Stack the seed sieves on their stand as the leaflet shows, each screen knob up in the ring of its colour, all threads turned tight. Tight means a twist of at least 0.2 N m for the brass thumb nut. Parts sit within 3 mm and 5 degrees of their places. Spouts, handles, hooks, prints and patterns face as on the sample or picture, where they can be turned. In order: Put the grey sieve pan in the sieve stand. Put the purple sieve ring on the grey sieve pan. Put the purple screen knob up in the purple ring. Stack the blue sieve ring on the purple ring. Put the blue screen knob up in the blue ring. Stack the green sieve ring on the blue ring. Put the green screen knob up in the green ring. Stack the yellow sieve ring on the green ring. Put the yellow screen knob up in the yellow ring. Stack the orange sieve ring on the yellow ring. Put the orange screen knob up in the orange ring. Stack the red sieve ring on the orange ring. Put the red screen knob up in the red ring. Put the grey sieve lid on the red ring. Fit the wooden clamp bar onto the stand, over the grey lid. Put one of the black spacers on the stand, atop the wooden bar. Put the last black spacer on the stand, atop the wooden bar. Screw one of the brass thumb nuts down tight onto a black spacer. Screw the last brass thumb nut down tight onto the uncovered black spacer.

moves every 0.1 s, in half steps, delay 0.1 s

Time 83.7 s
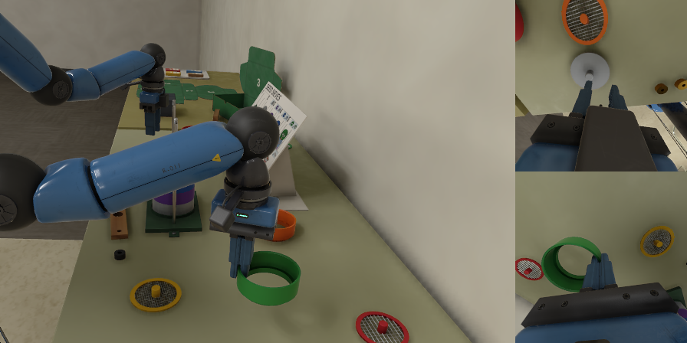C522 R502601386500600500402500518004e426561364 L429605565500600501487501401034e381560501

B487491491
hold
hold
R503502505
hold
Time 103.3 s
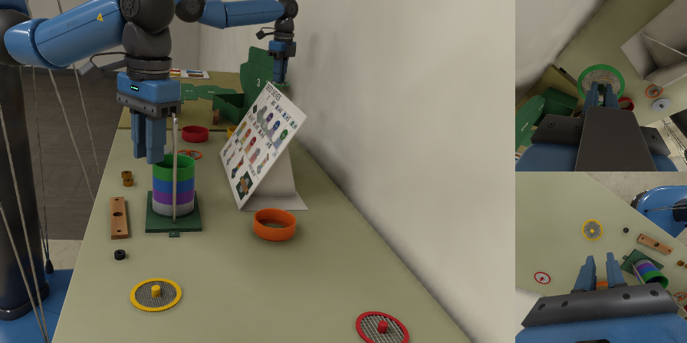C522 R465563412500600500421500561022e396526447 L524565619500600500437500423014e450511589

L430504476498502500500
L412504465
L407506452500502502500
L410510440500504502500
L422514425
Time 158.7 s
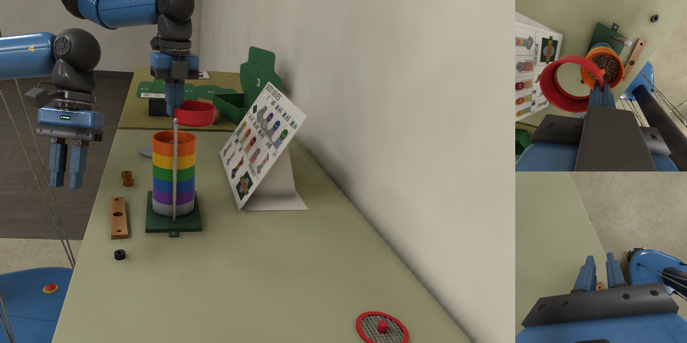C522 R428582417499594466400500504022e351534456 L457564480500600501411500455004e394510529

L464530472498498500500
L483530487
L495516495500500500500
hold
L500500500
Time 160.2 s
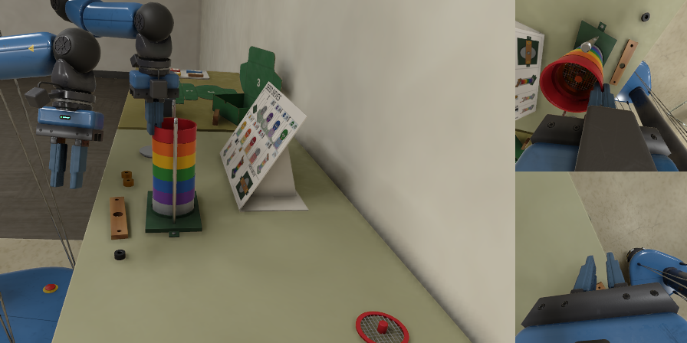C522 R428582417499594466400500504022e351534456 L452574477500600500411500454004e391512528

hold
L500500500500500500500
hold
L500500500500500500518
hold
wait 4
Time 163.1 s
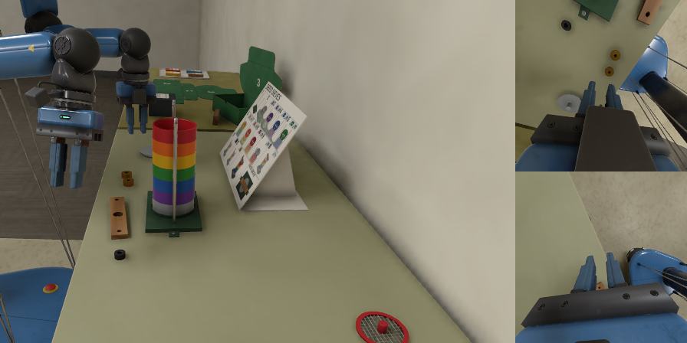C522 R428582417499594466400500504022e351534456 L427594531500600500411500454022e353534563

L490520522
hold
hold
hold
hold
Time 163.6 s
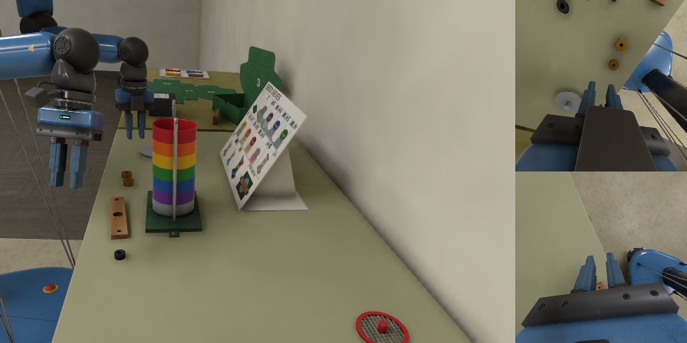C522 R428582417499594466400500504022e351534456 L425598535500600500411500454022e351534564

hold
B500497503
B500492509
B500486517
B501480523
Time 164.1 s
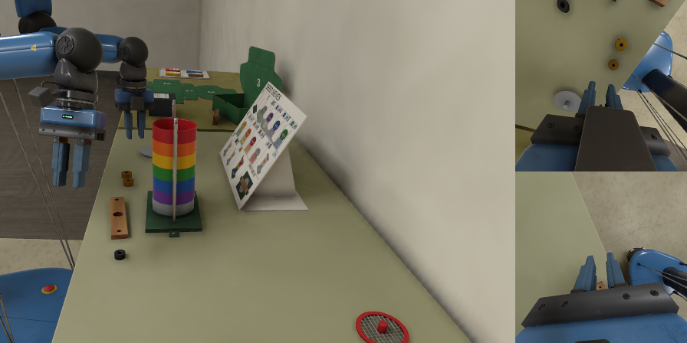C522 R430582418500594466400500501022e352534454 L425598535500600500412500452022e350534562

B502473529
B502468535
B502464542
B503460547
B504456551
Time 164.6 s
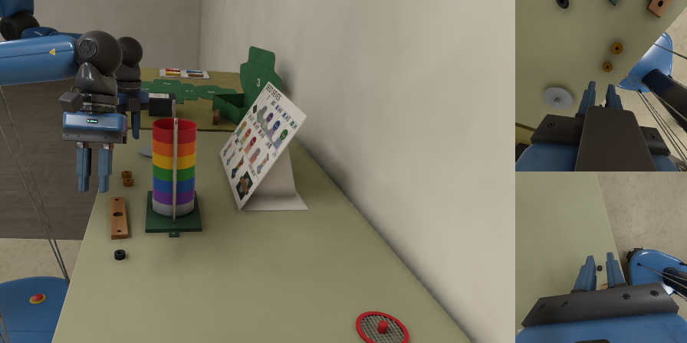C522 R444582415505594466401500486022e362534440 L422598530500600500420500440022e344534547

B504452555
B504449559
B505446562
B505444565
L502500500 B505442567
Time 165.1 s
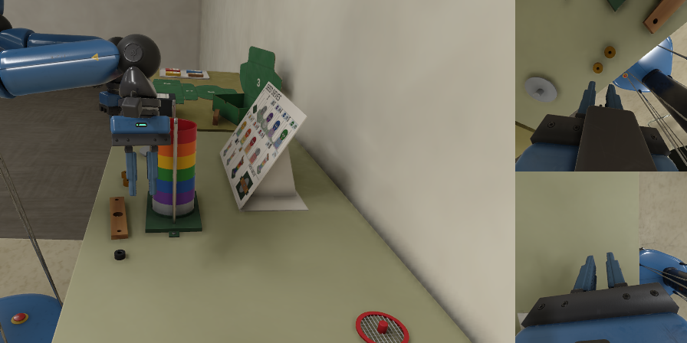C522 R466582417512594468407500464022e380534422 L418598524500600500436500423022e338534522

B505442568
B506441568
B506441568
B506442566
B505444565
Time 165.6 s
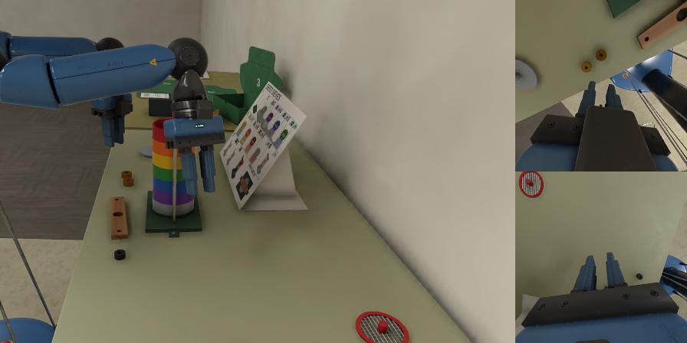C522 R490582425520594473419500441022e406534408 L416598516500600500459500409022e339534493

B505446563
B504448560
B504451556
B503455553
B503459548
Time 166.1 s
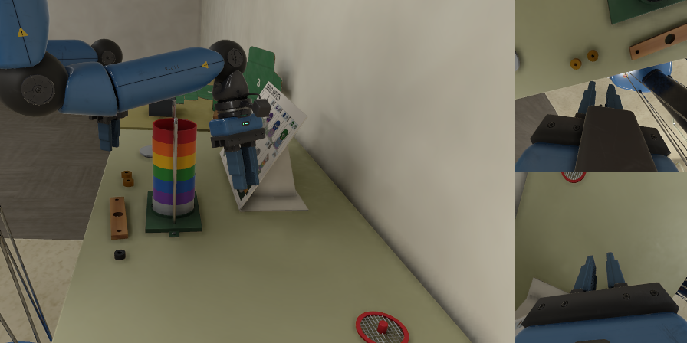C522 R510582438526594478436500423022e430534401 L416598508500600500482500402022e346534469

B503463542
B502468537
B501474531
B501479525
B501484518
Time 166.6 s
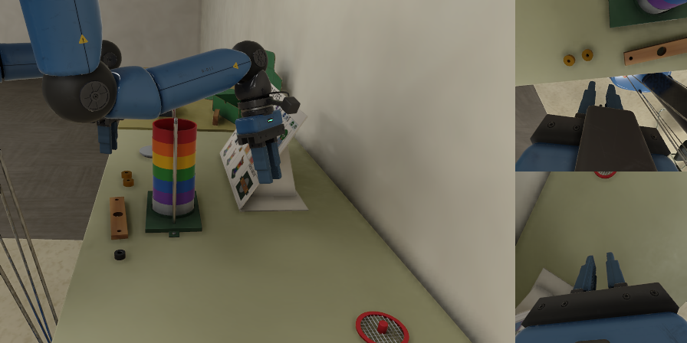C522 R519582446528594482446500416022e445534400 L417598504500600500494500400022e353534456

B500490511
B500496505
hold
hold
hold
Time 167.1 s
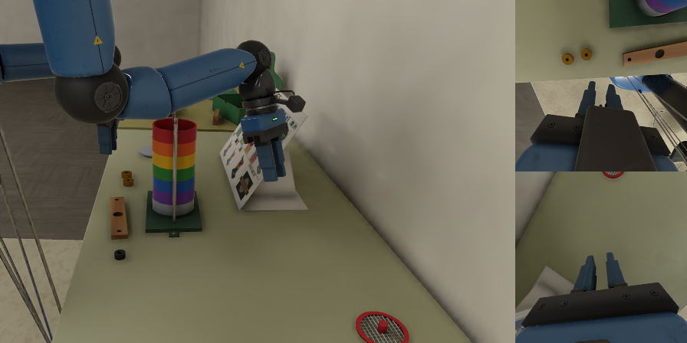C522 R519582447529594482447500415022e448534400 L417598504500600500496500400022e354534454

hold
hold
R515506483500500500520
R532514465
R546520448
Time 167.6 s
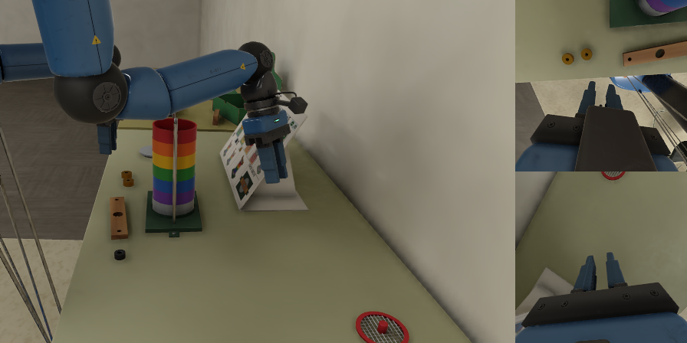C522 R523584444529594482447500415022e448534399 L417598504500600500496500400022e354534454

R557524436
R565526430
R566528426
R567530424
R566530426
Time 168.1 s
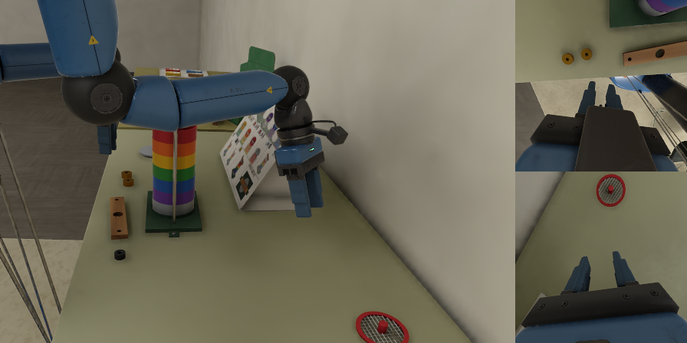C522 R540591424528594482447500415042e452533398 L417598504500600500496500400022e354534454

R568528426
R566528426
R566532426
R566534428
R565538430
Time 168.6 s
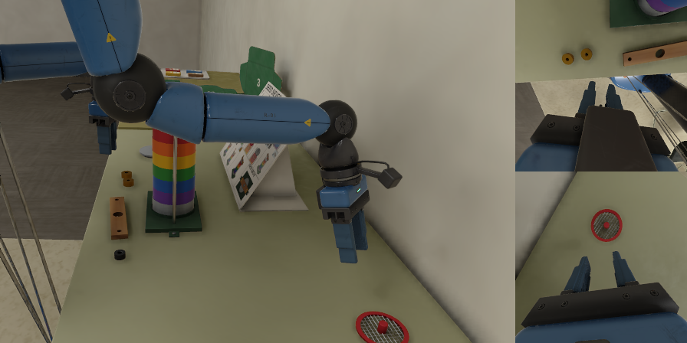C522 R559600404529594482447500415042e465531398 L417598504500600500496500400022e354534454

R560542433
R546544450
R531540469
R517526484
R506512493
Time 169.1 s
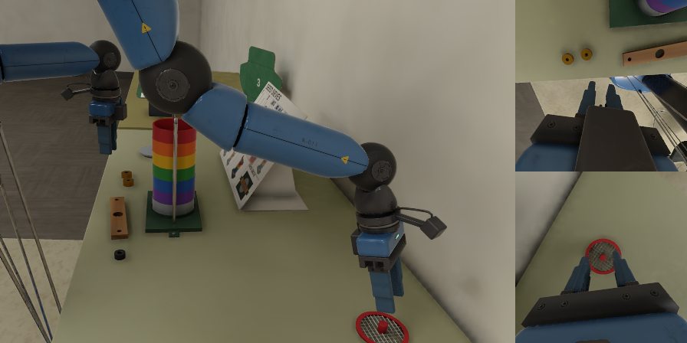C522 R570611392529594482447500415042e479526396 L417598504500600500496500400022e354534454

R500504500
hold
hold
hold
R500520500
R502540500
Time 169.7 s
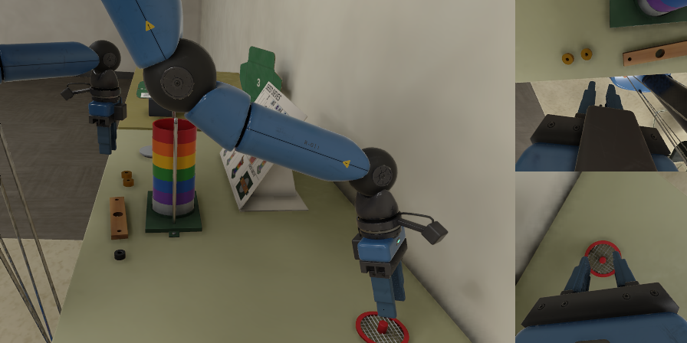C522 R570612392529594482447500415042e481525396 L417598504500600500496500400022e354534454

R502542500
R500534500500498500460
R498524500500498500460
R500514500500500500460
R500504500500500498465
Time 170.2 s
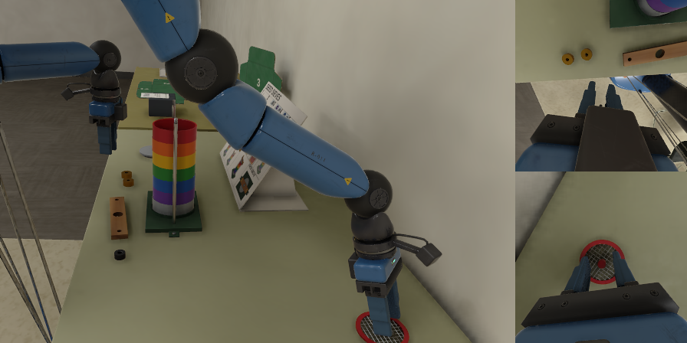C522 R570622392529594482448500415028e488521397 L417598504500600500496500400022e354534454

R500500502
hold
hold
hold
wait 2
R500482498500502500500
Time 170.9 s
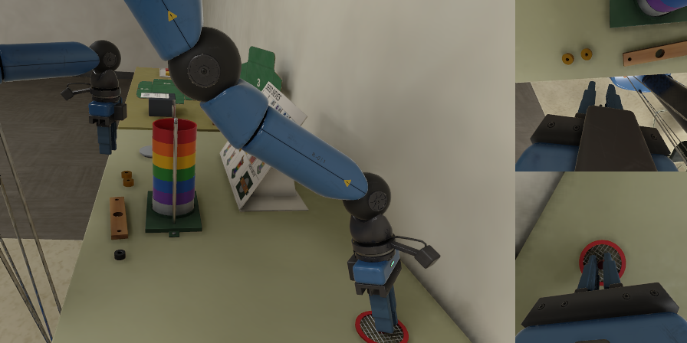C522 R570622392530594482448500415014e488521397 L417598504500600500496500400022e354534454

R500460500
R495436505500496500500
R491420512500490500500
R479414526500486502500
R468416544500482502500
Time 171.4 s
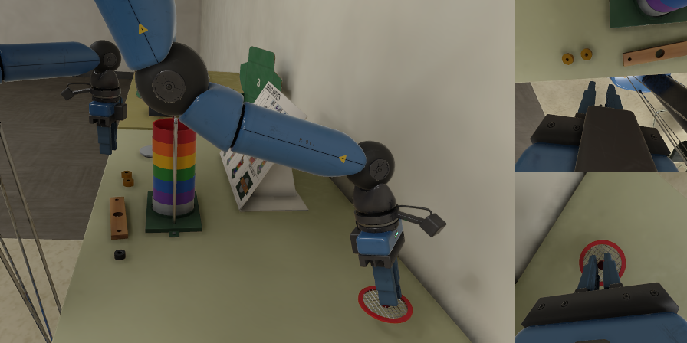C522 R568604395530594484453500412014e473528396 L417598504500600500496500400022e354534454

R455438563500480500500
R443460578500478500500
R438472583500476500500
R437474585500476500500
R437472585500478500500
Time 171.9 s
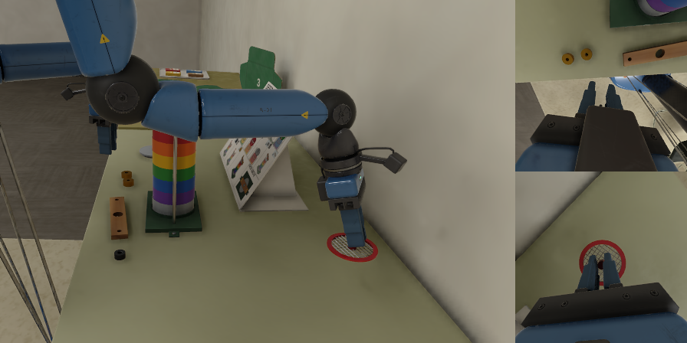C522 R552592416533594490472500404014e457533397 L417598504500600500496500400022e354534454

R440468584500478500500
R440466584500476502500
R440466584501476502500
R438466583502476500500
R437468585500476500500
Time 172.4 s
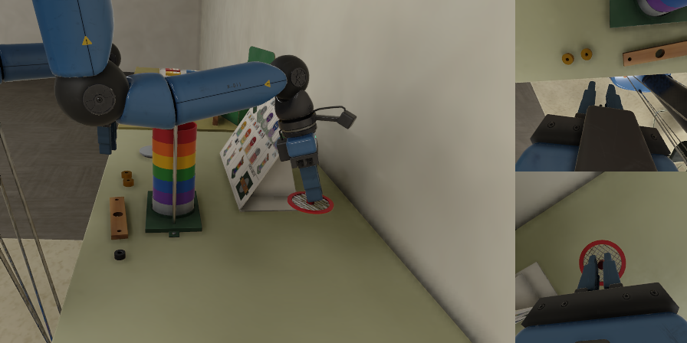C522 R535583439534594498494500400014e448534397 L417598504500600500496500400022e354534454

R437470585500478500500
R439468586502478500500
R439466586501476502500
R439466586500476502500
R439464586500476500500
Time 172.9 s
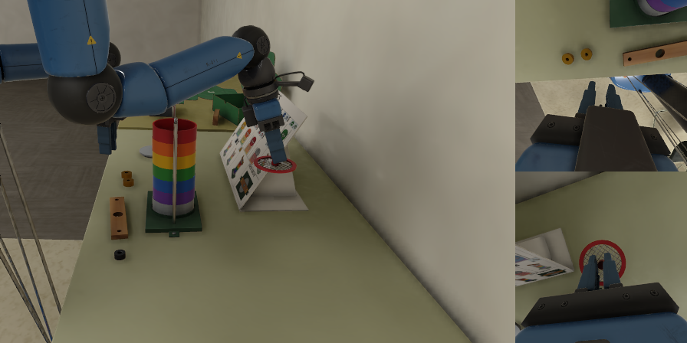C522 R518573462534594505516499401014e447534399 L417598504500600500496500400022e354534454

R437462585502478500500
R440460584502478500500
R440460584500476502500
R438460583500476502500
R438462583500476500500
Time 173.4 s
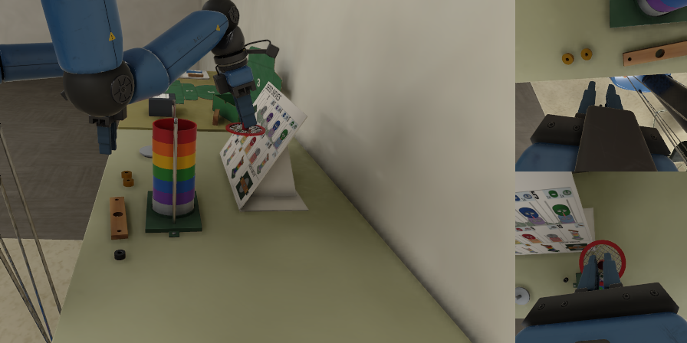C522 R501563484532594512537500407014e449532409 L417598504500600500496500400022e354534454

R440462582500476500500
R438458581502478500500
R438458581501478502500
R438458581500478502500
R441458578500478500500
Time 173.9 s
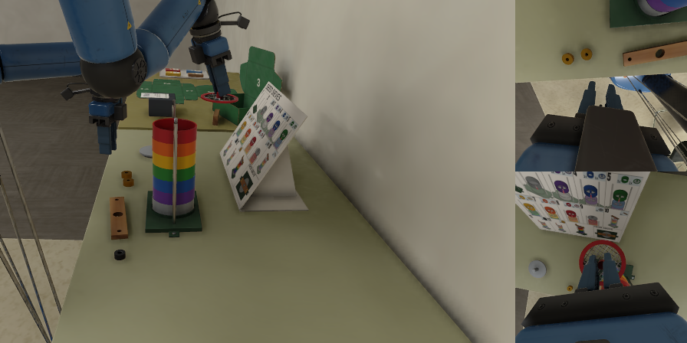C522 R483552507528594519556500417014e449528425 L417598504500600500496500400022e354534454

R444460575502478500500
R454468560502482500500
R466476543500486500500
R482488520
R495496505
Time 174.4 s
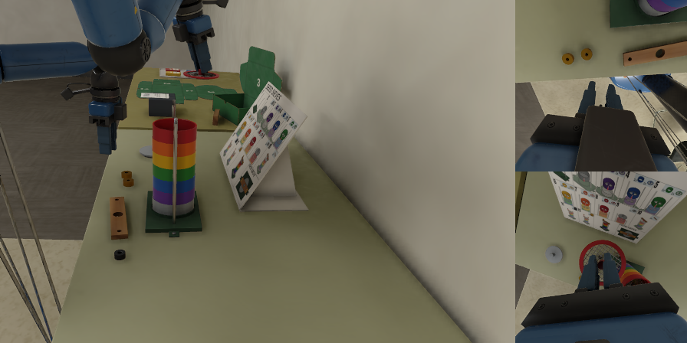C522 R472544521525594523568500426014e447523436 L417598504500600500496500400022e354534454

hold
hold
hold
hold
B500503497
B499507491
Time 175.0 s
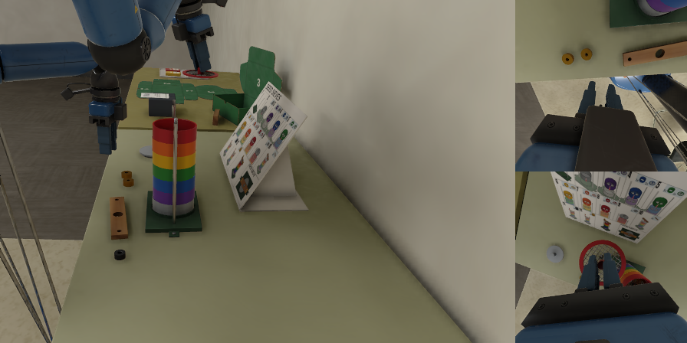C522 R472544521525594523567500426014e447523436 L417598504500600500495500400022e354534454

B498512485
B498517479
R496498501 B498521473
B498526467
B497530462
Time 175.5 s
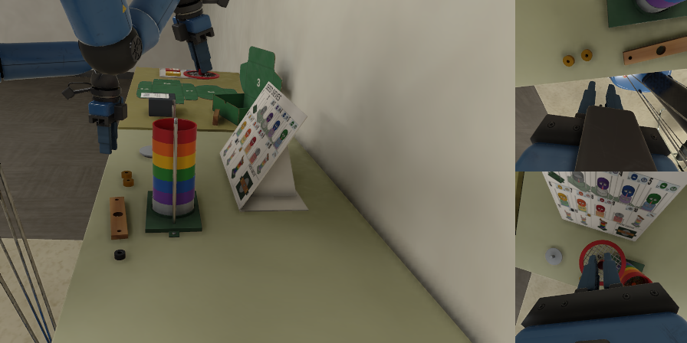C522 R473544518527594521562500421014e440523435 L417598505500600500488500401022e350534461

B497534457
B497537452
B497541447
B496544443
B496547440
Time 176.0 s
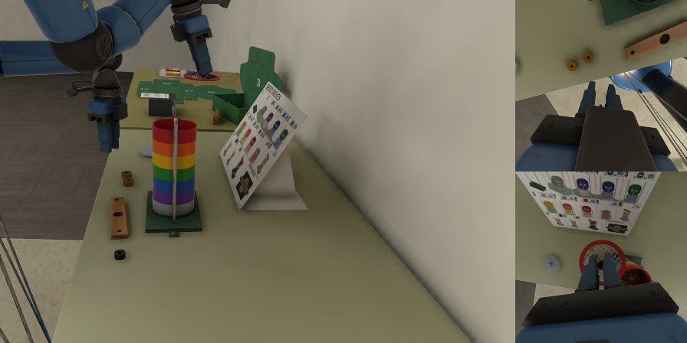C522 R475544510530594516546500411014e426523435 L417598507500600500470500405022e343534478

B497549436
B497551433
B497554431
B496555430
B496556428
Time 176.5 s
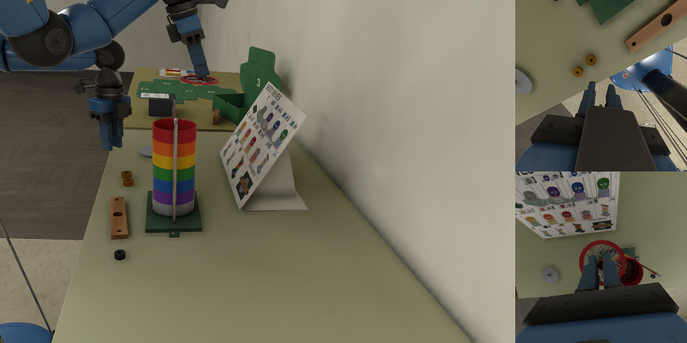C522 R475544499533594508522500402014e408523438 L417598511500600500447500415022e338534502

B496556427
B497557427
B497556427
B497556428
B496555430
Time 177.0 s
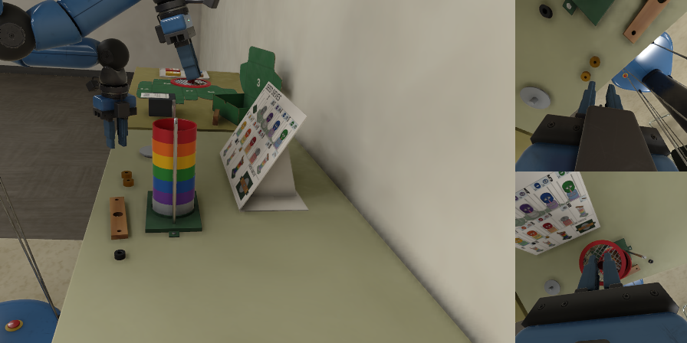C522 R471544487534594498494500400014e390523447 L419598515500600500425500434022e341534528

B496553432
B497551434
B497549436
B496546440
B496543444
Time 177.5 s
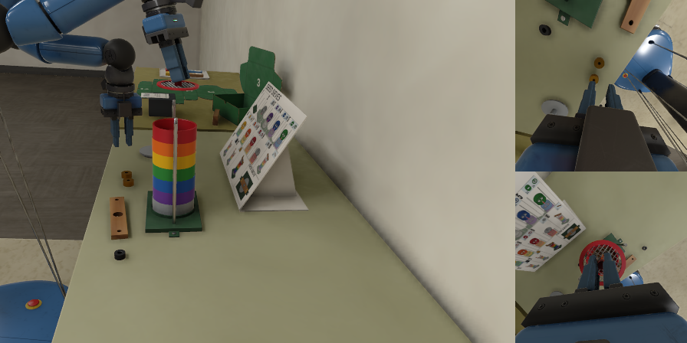C522 R465544478532594489469500405014e377523459 L422598517500600500411500455022e349534549

B497540448
B497537452
B497533457
B497529463
B498524468
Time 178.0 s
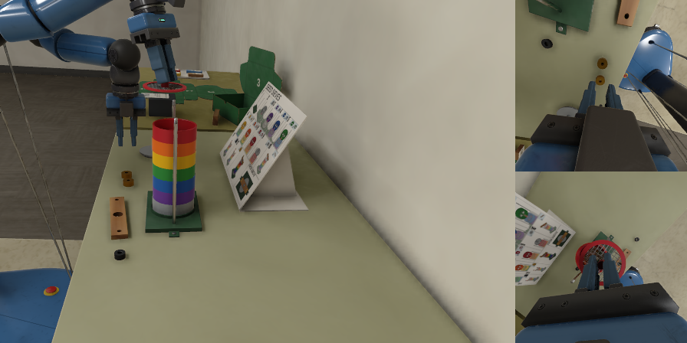C522 R459544472530594483452500413014e370523469 L425598519500600500404500472022e358534563

B498520474
B498516480
B498511486
B499506492
hold
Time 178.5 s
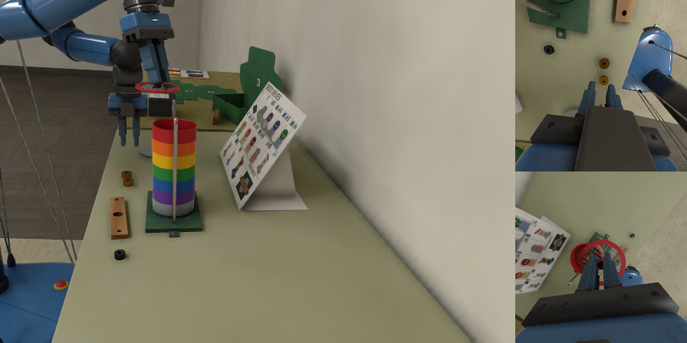C522 R456544470528594481445500417014e367523474 L426598519500600500402500480022e363534568

hold
R508516508
R517536523
R525554539500498500500
R529566547
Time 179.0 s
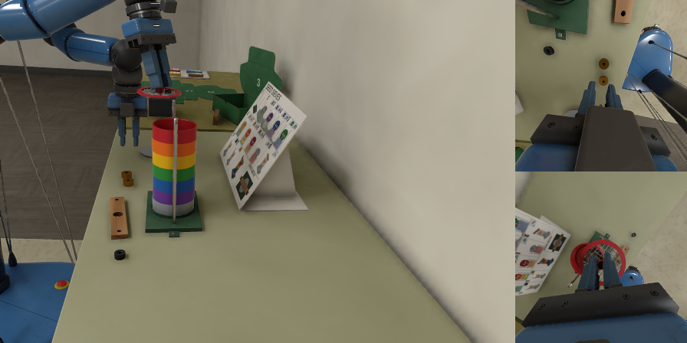C522 R459552474528594481445500417014e368522475 L426598519500600500402500480022e363534568

R525562539500498498500
R517548529500496498500
R509528515
R503514505
hold
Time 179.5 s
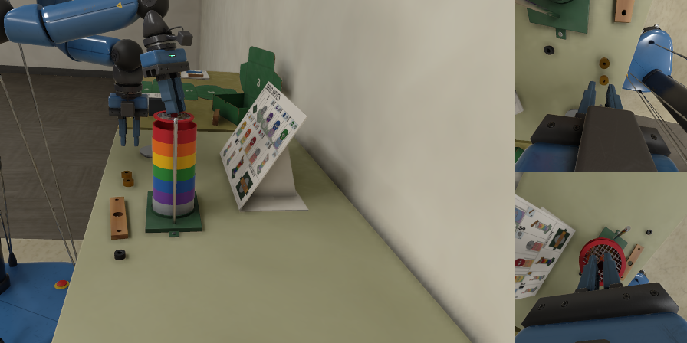C522 R464563481529594482446500416014e369522478 L426598519500600500402500480022e363534568

hold
hold
R500508500
R500518500
R500518500
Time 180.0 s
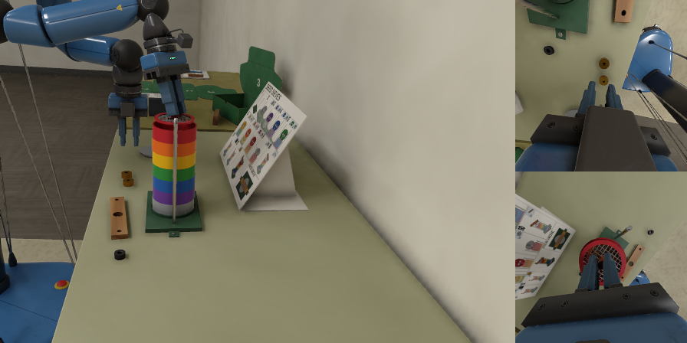C522 R464565481529594482446500416014e369522478 L426598519500600500402500480022e363534568

R500516500
R500516500
R500516500
R500516500
R500518500
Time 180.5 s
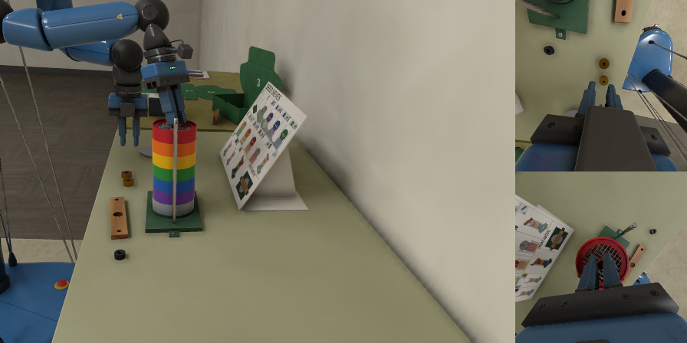C522 R464570481529594482446500416014e369522478 L426598519500600500402500480022e363534568

R500518500
R498516500
hold
R500502502
hold
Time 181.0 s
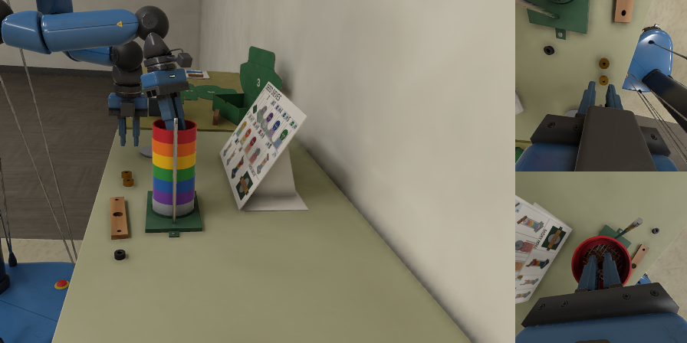C522 R464573481529594482446500416014e368522478 L426598519500600500402500480022e363534568

hold
R500502500500500500520
R500500500 L501500504500500500524
R500486500 L500502523
R500468500 L503506546
R500456500 L505508571
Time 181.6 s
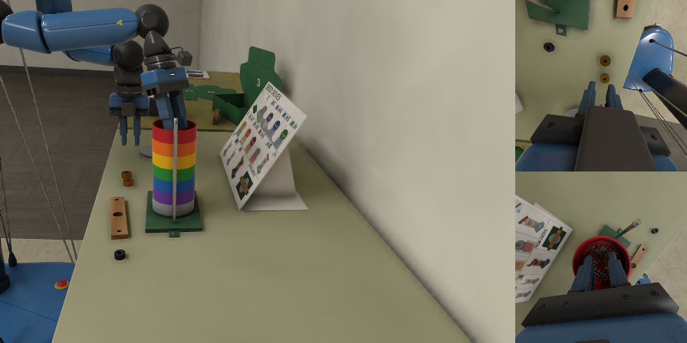C522 R464570481529594482446500416034e368522478 L426599524500600500402500480030e360534570

R496454499500502500500 L506510592500498500500
R472462487503512505500 L505512600
R447476472506522510500 L507514603
R426494459508526510500 L507516603
R413512451510528511500 L507516603
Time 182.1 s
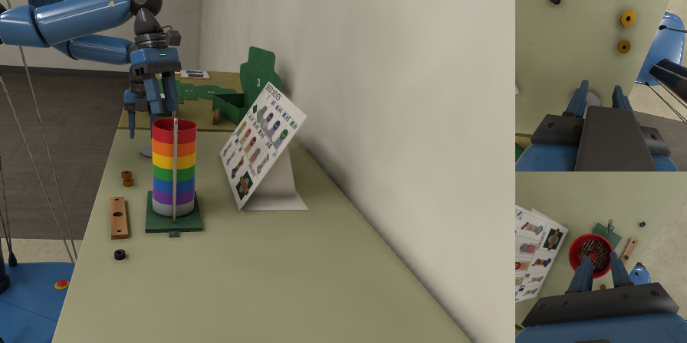C522 R454562475522596482435500424034e364525475 L428603552500600499402499480046e351534574

R411532453512530511500 L507518603502498499500
R419548455512530511500 L506524598
R426562459510528511500 L507526580
R435570465510526509500 L506526559
R442570469510524509500 L504520534
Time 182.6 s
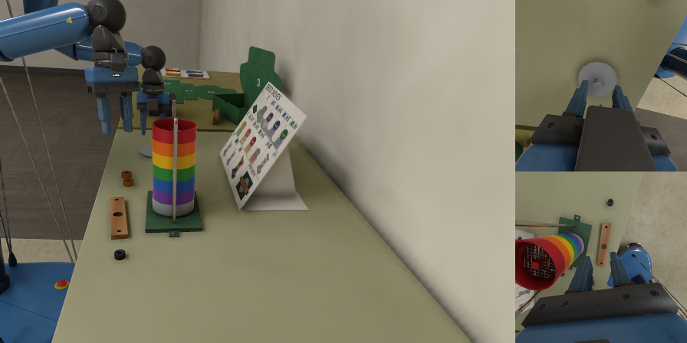C522 R432576463508599488417500444034e348531470 L429609575500600500402500479046e351534571

R447564472509522506500 L501512513
R460550478507518504500
R473534485505512503500 L500500500
R485516492
R496504499500502500500
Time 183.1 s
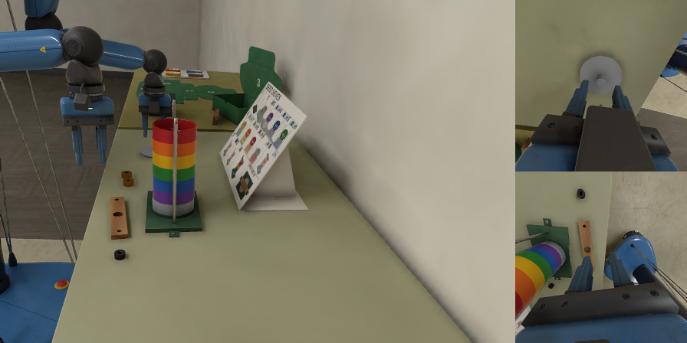C522 R422588458503600494410500456034e341533468 L429610577500600500402500479046e351534571

hold
hold
R500500500 L500518500
L502538500
L501542502498498501500
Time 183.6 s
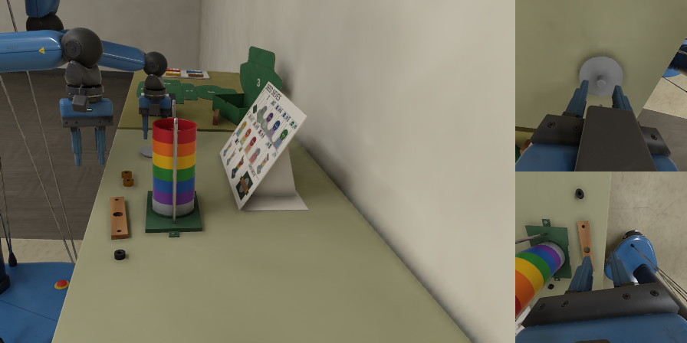C522 R422588458503600494410500456034e341533468 L430615577500600500402500479046e353534572

L500536502498498500460
L500524500500500500460
L500514500500500500460
hold
hold
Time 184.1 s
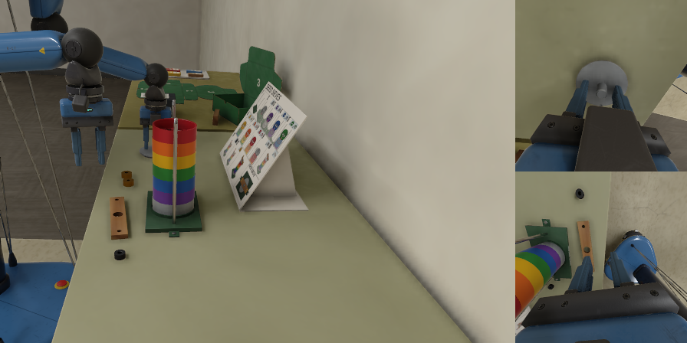C522 R423588458503600493410500456034e341533468 L430621577500600499402500478035e355534572

L498500500500500500465
hold
L500500500
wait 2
L500480500
L500458498502502500500
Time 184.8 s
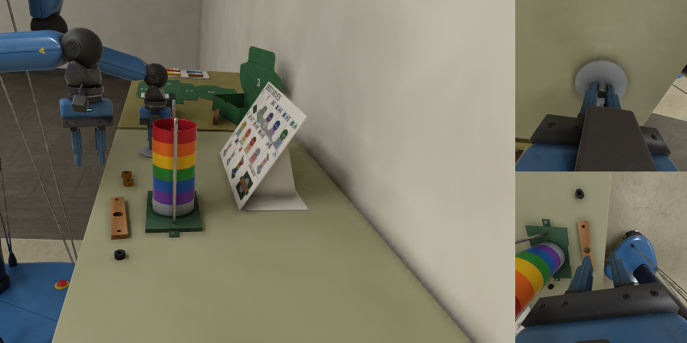C522 R423588458503600494410500456034e341533468 L430620577500600499402500478018e354534572

L506438491
L513424481500500500500
L526420463
L538424446
L548434432
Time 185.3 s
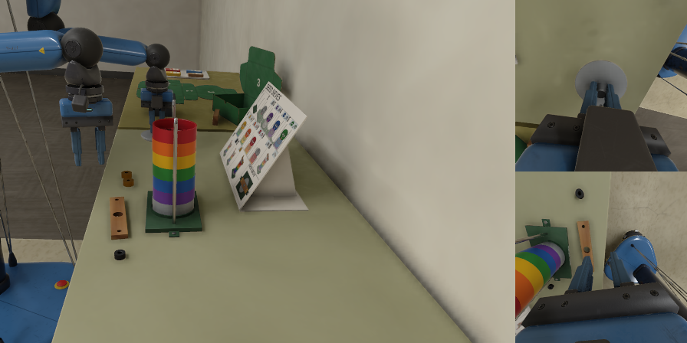C522 R422588458503600493410500456034e341533468 L434601571500600500402500478018e355534572

L554442427
L557446424
L555448423
L555450423
L555452421
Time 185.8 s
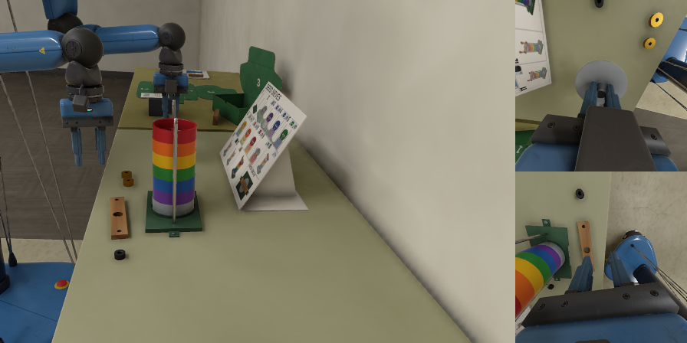C522 R423588458503600493410500456034e341533468 L449586550500600500402500478018e373533568

L556452419
L556452419
L555454421
L556454419
L552454418
